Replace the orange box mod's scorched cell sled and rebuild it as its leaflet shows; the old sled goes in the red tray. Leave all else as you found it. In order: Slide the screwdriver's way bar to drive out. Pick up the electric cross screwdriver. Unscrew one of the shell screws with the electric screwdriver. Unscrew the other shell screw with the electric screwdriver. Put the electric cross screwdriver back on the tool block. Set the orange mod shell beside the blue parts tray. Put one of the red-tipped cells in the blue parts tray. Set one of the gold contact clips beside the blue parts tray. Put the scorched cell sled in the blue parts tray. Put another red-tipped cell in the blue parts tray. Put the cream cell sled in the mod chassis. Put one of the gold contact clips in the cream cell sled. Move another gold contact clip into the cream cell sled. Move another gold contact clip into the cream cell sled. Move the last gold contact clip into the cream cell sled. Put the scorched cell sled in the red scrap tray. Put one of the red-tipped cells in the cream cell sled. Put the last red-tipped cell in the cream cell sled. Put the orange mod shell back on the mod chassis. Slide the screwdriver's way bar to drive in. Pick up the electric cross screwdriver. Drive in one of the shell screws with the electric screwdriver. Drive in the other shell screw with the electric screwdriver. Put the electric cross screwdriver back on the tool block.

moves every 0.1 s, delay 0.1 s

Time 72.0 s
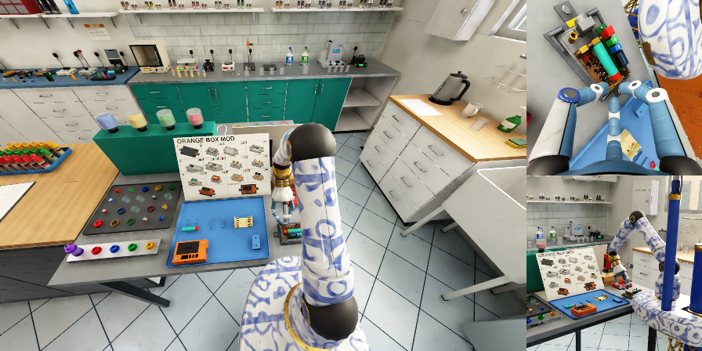C547 R524666339505579439418469453017t500483646i514508646m486508647e526556323

R499508493
R499507496
R500506499
hold
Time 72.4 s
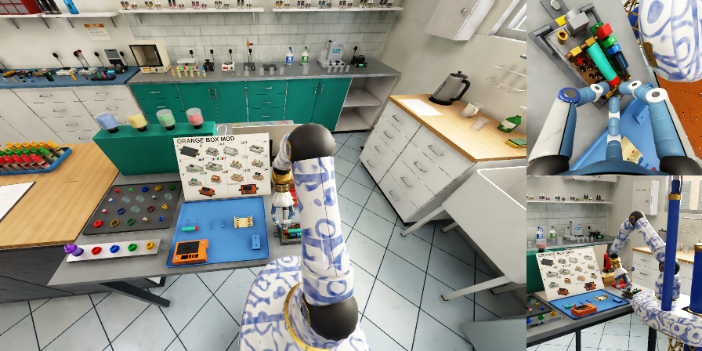C547 R524669337506579439418469453017t500483646i514508646m486508647e526556324

hold
hold
Rt500502500i498499500m502499500
Rt500504500i497498500m504498500
Rt500504500i496498500
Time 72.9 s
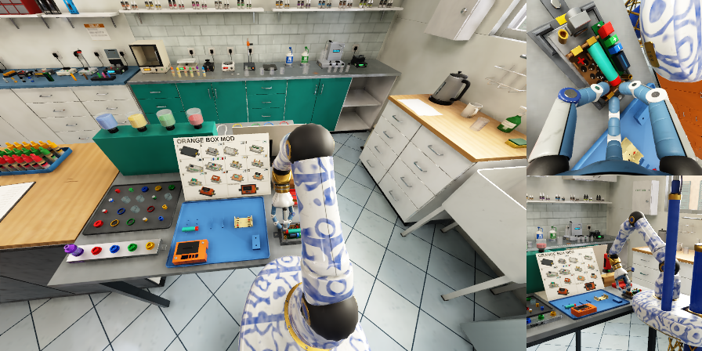C547 R524669337505579439418469453014t500485646i513508646m487507647e526557324

Rt500504500i496498500m504498500
Rt500504500i496498500m504498500
Rt500503499i497498498m504497498
Rt500504498i496497497m506496496
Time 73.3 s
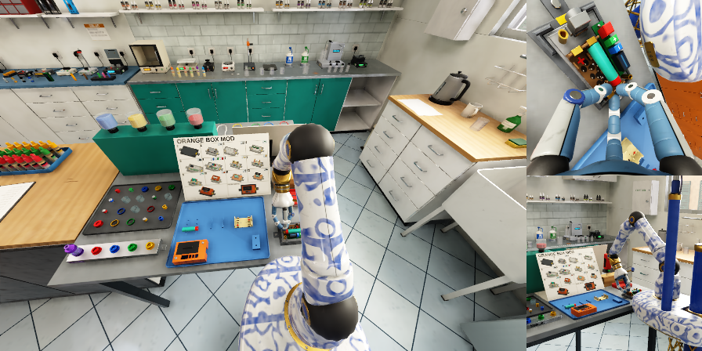C547 R524669337505579439418469453006t500488647i509506646m490506647e526557324

Rt500505498i495497498m507496497
Rm505496498
Rt500504498i498498499m504496498
Rt500503499i498499499m503496498
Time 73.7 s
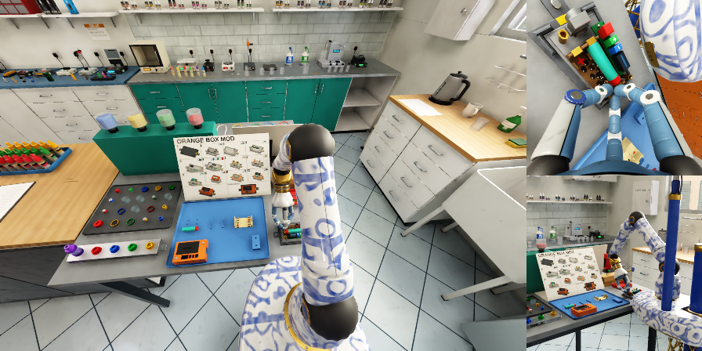C547 R524669337505579439418469453004t500489646i507504646m492506647e526557324

hold
R501498500500500503500
R501495500500500506500
R501492500500500506500
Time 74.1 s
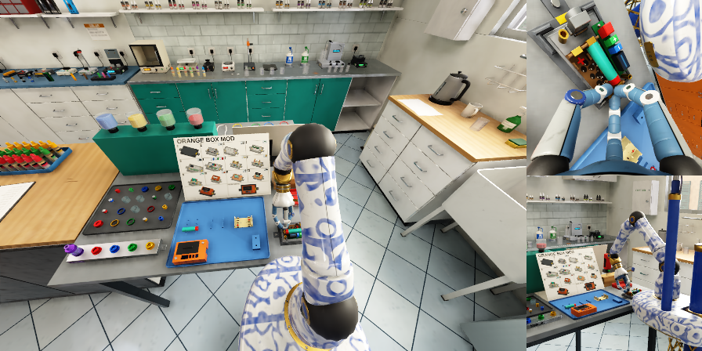C547 R524668337503579439419466453003t500489647i507504645m491506647e526556324

R501490499499500505500
R500483499499500502500
R496478498500500499500
R481482490500500497500
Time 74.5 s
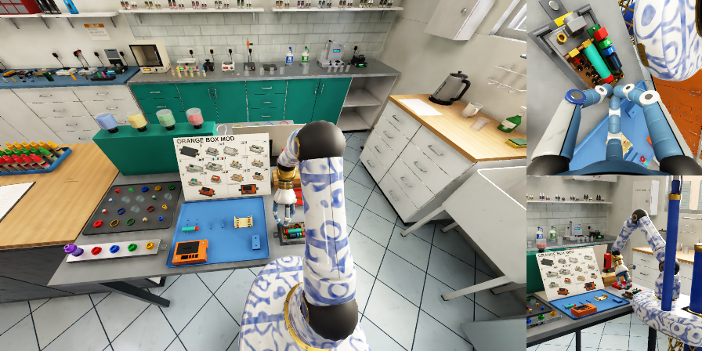C547 R523662337499579438420462453003t500489647i506504645m491506647e529554322

R466490482500500496500
R456497477500500496500e477494487
R452502475500500497500
R456508478500500498500
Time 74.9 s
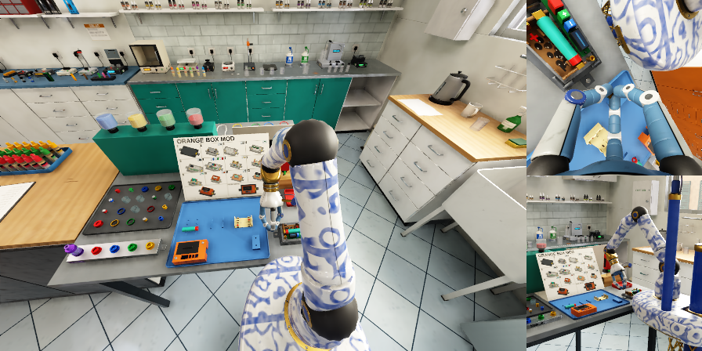C547 R506659328504579439418468452003t500489647i506504645m491506647e520549314

R465514482500500498500t500504498m503495498
R480517489i498499499m503495497
R492516496t500505498m504495497
R499510500
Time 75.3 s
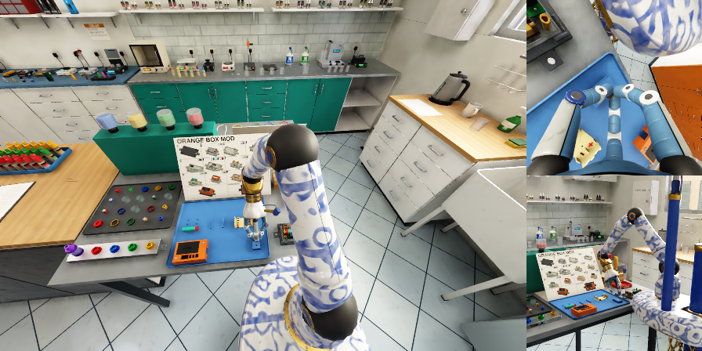C547 R496665322506579439418470452003t500489647i506503645m491506647e515551315

hold
hold
hold
hold
hold
